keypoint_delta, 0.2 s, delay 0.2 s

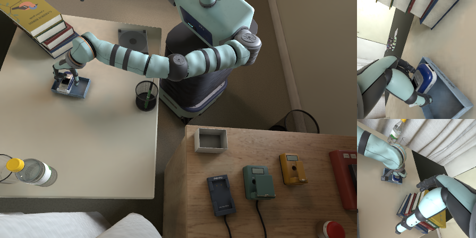R -184 528 651, 0 100 0, -71 0 -71, 81, tips 13 -10 103, 18 89 104, 3 90 105. L -293 758 444, -6 94 -34, 99 0 -16, 36, tips 13 -6 104, 13 -73 106, 5 -37 62. Camera 790, 16 91 39, 99 -17 0

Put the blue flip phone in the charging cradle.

R500500500500500500500500500 L500500500485499502515499498t500490500i500511500m500500501
